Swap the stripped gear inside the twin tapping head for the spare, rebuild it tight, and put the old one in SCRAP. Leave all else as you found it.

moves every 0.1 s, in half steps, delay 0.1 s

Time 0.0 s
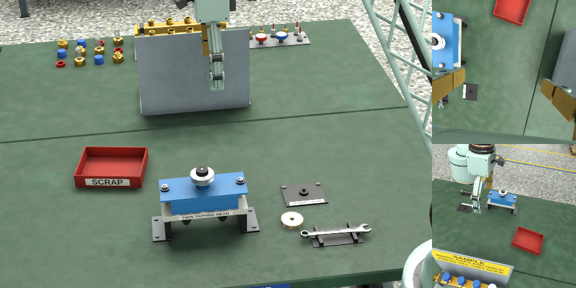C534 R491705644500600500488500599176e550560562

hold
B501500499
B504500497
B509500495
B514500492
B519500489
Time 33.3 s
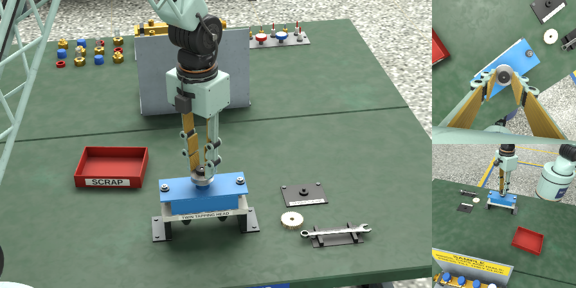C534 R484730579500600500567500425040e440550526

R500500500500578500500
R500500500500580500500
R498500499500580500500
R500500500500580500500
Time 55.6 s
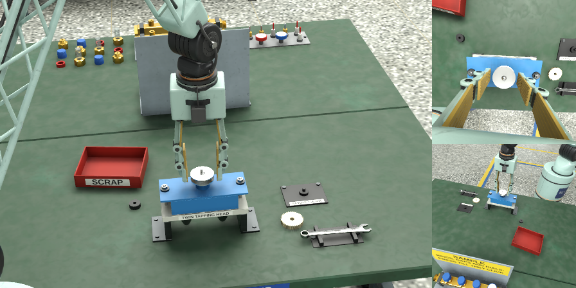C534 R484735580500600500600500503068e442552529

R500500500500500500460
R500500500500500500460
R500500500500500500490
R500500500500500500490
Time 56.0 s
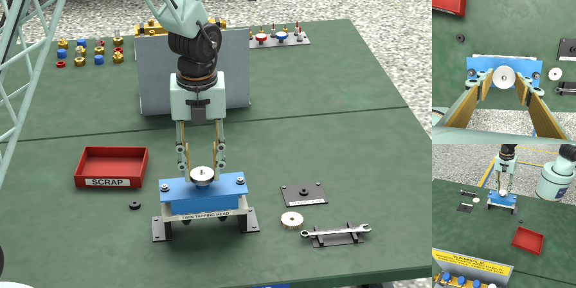C534 R484735580500600500600500503054e442552529

R500494500500500500490
R500482500
R500464500
R500450500
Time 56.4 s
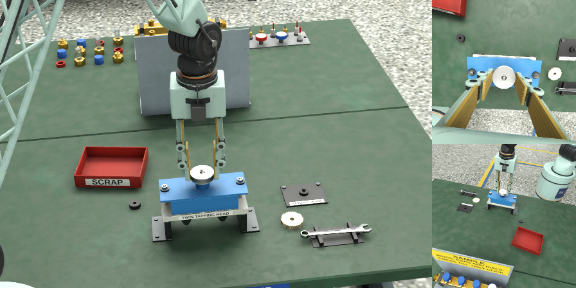C534 R484732579500600500600500503054e440550526

R498448506500508500500
R498456516500522500500
R495480535499532502500
R492504555499536502500
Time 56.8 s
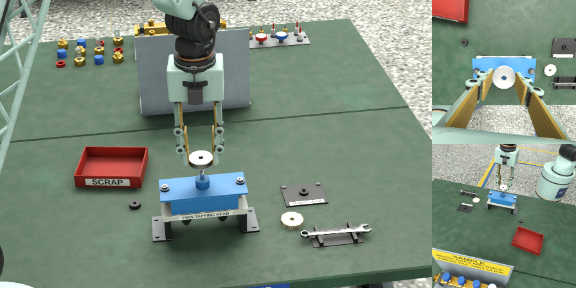C534 R484722582501600500600499492054e436547523

R490526567500536500500
R488538570500534500500
R487546572503534499500
R487552572504536500500
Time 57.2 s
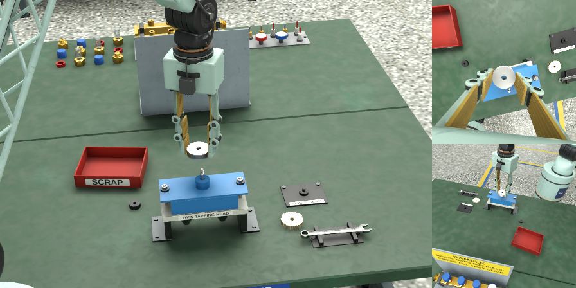C534 R481728596500600498594499466054e438555536

R487554568504536500500
R488554564504534500500
R488556566504534500500
R488558564503534499500
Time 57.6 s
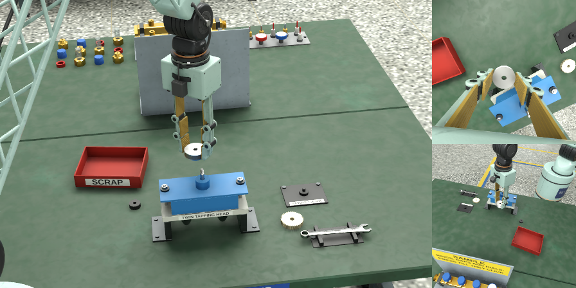C534 R479740611500600498581499441054e440565550

R489560562503536499500
R490562560504536500500
R491564558504534500500
R491566557504534500500
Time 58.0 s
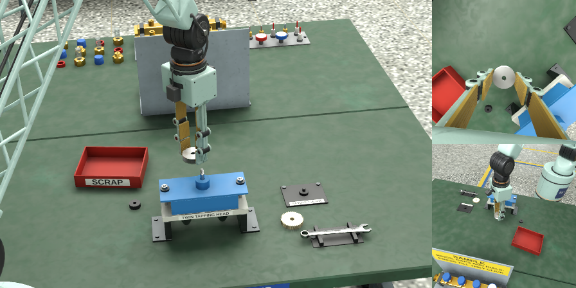C534 R476753624500600498562499422054e441577563

R492568548504534500500
R494566538504536500500
R496558526503528497500
R498544510503512499500
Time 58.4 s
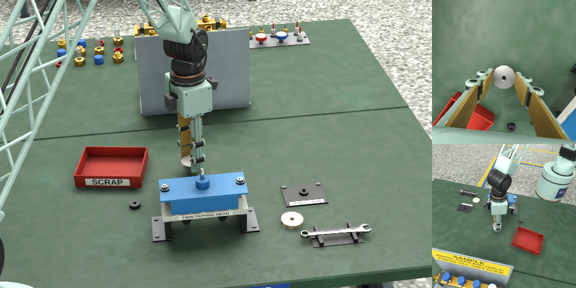C534 R475767634499600498540499408054e443589574

R500526500
hold
hold
hold
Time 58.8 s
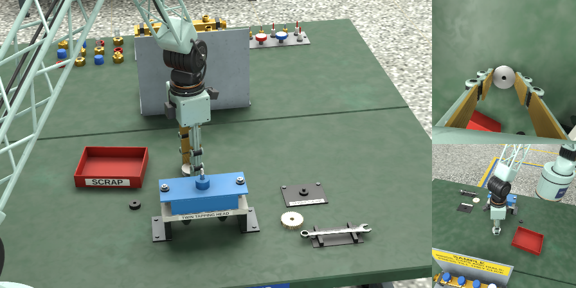C534 R475771635500600500537500407054e444590575

R500504500500500500514
hold
hold
hold
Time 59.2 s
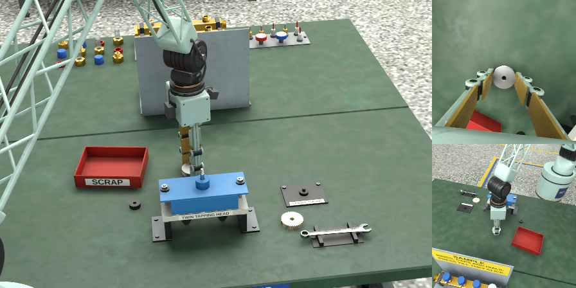C534 R474772635500600499537499407063e444591575

hold
hold
R500486500
R500462500
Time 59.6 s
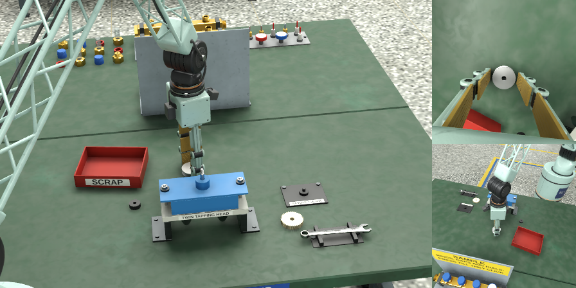C534 R475772635500600499537500407068e443590574

R506438489500508500460
R517426472500520500460
R529426453500530500460
R537432437500534500463
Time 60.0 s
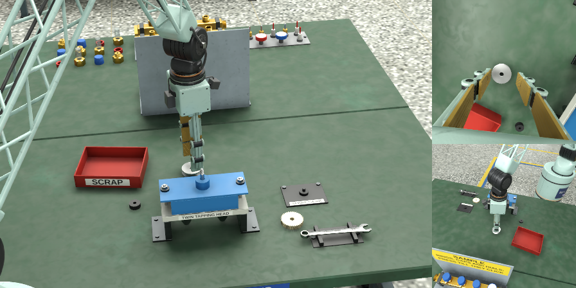C534 R477758631500600500528500404053e442579565

R545440427497532501500
R549448422497532501500
R550454420497532501500
R550456419497532501500
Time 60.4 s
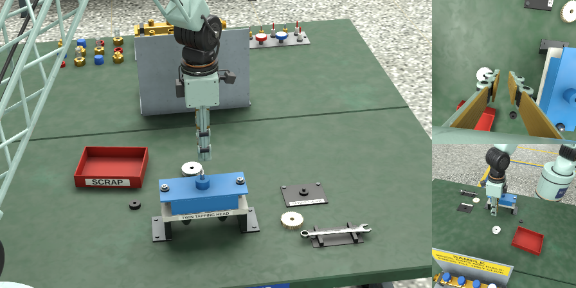C534 R487745615500600501503501400023e446568550

R551458417496532500500
R552462415496532500500
R551464417496534499500
R551468417496534499500
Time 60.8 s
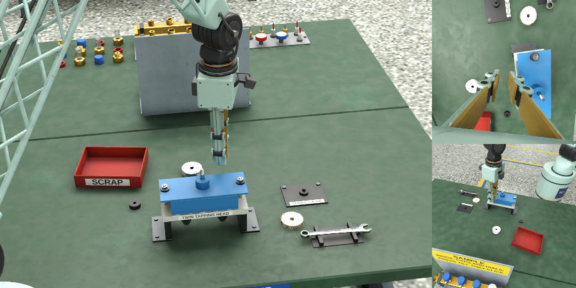C534 R498736597500600501478501402023e450560536

R544474429496532500500
R534480449496532500500
R520490469496524499500
R507498488496512499500
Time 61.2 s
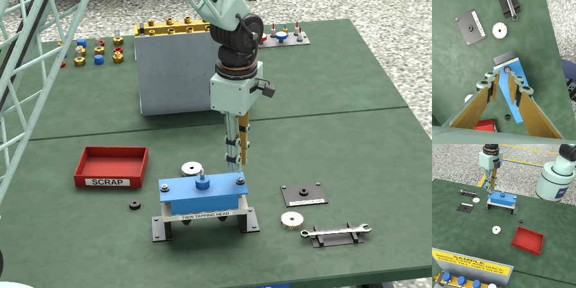C534 R506731583499600501455501411023e453557527

hold
hold
hold
R500512500500488500500
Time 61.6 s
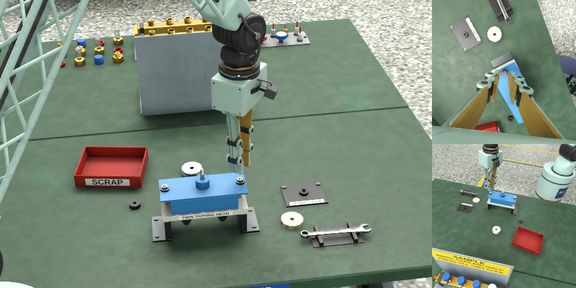C534 R507731582500600500452500412023e453557527

R500528500500480500500
R500542500500486500500
R500544500
R500528500
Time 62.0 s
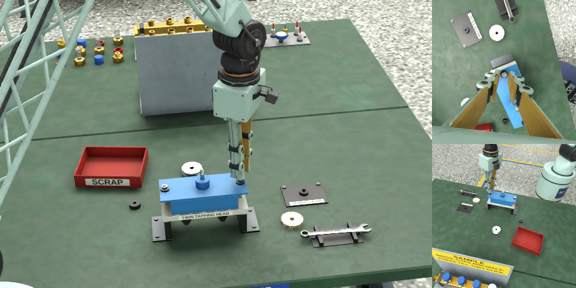C534 R507738582499600500461500408023e456561531

hold
hold
hold
R500500500500500500477
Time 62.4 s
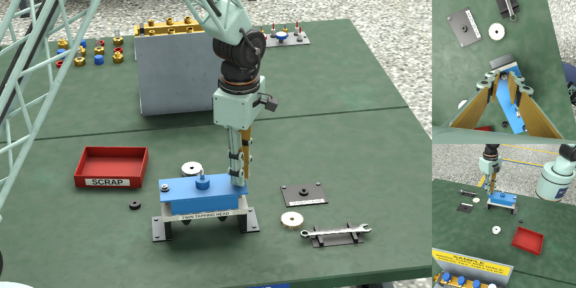C534 R507740582500600500461500408023e456561531

hold
hold
hold
hold
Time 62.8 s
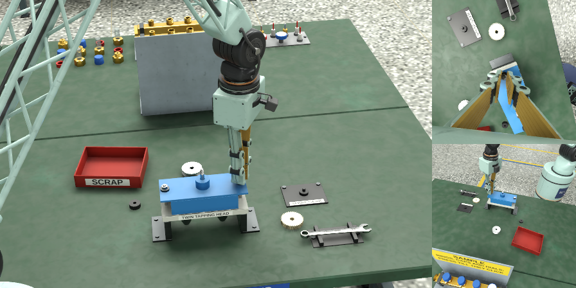C534 R507740582500600500461500408012e456561531

R500500500
R500500500500494500500
R500500500500466500500
R500500500500436500500
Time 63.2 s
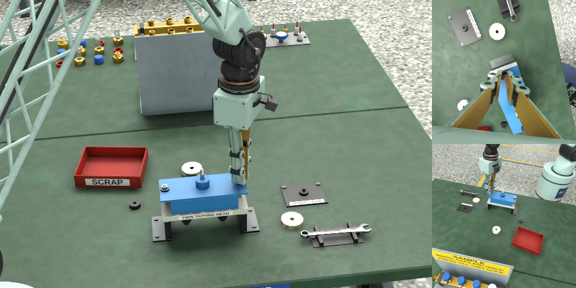C534 R507740582500600500471500404012e457561531

R500500500500424500500
R500500500500422500500
R500500500500420500500
R500500500500420500500
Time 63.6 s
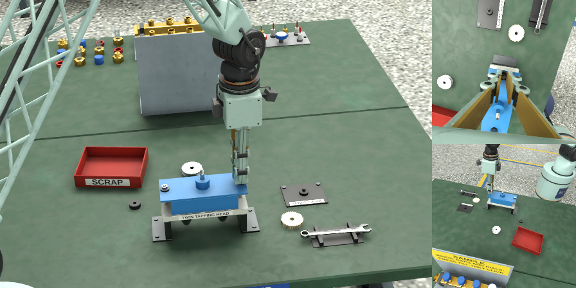C534 R507740582500600500530500405012e456561531

R500500500500420500500
R500500500500422500500
R500500500500422500500
R500500500500422500500
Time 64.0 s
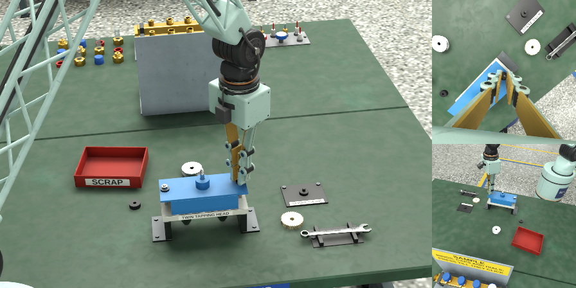C534 R507740582500600500579500439012e456561531

R500500500500420500500
R500500500500420500500
R500500500500422500500
R500500500500422500500
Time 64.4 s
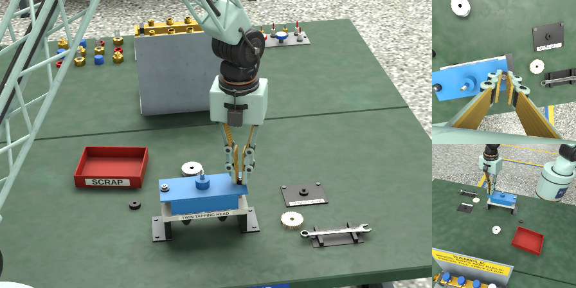C534 R507740582500600500600500495012e456561531

R500500500500422500500
R500500500500420500500
R500500500500420500500
R500500500500420500500
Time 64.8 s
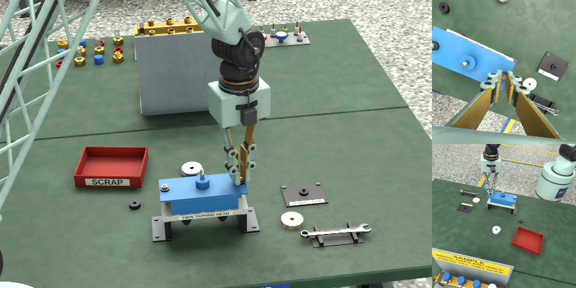C534 R507740582500600500585500553012e456561531

R500500500500422500500
R500500500500422500500
R500500500500422500500
R500500500500422500500
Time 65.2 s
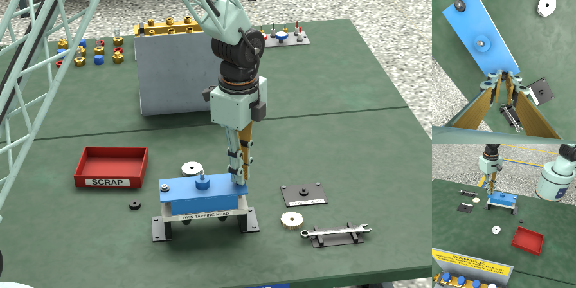C534 R507740582500600500540500592012e456561531

R500500500500420500500
R500500500500420500500
R500500500500422500500
R500500500500434500500
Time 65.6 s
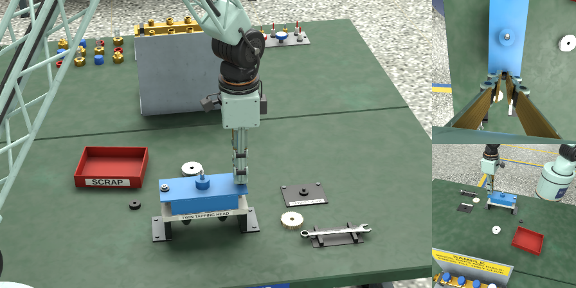C534 R507740582500600500480500598012e456561531

R500500500500452500500
R500500500500472500500
hold
hold
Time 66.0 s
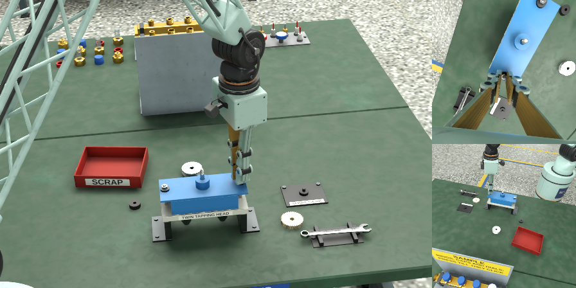C534 R507740582500600500458500591012e456561531

R500500500500500500511
hold
hold
hold
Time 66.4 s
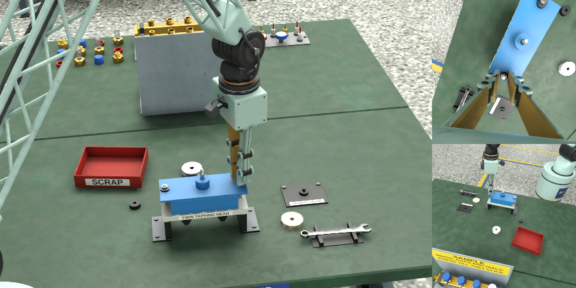C534 R507740582500600500457500590023e456561531

R500500500500502500500
R500500500500526500500
R500500500500558500500
R500500500500576500500
